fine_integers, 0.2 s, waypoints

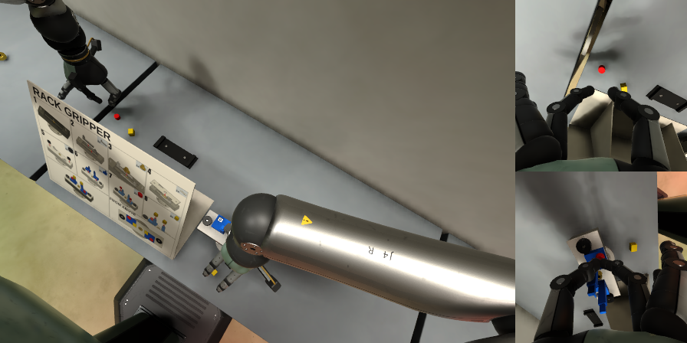R 324 -131 956, -1 0 -100, -97 26 1, 0, tips 0 -9 144, 23 88 140, 0 4 144, -23 89 139. L 470 424 945, -7 -3 -100, 38 -93 0, 19, tips 0 19 145, 23 -102 129, 0 -18 146, -23 -102 129. Base. Camera 274 -121 1582, 37 10 -93, 51 -85 11
32383,-13140,95563,19077,-24870,-80,0,0,-856,14381,2303,8808,13975,0,432,14413,-2303,8889,13936,47029,42436,94492,30685,6041,-1167,1929,0,1921,14469,2303,-10240,12883,0,-1778,14630,-2303,-10233,12927,0,0,0

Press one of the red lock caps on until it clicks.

32452,-13239,94527,19038,-24873,-82,0,0,245,13981,2303,8108,14375,0,-917,13863,-2303,8189,14336,47097,42426,94477,30685,6043,-1179,1950,0,1913,14476,2303,-10192,12929,0,-1831,14619,-2303,-10204,12913,-7,21,4
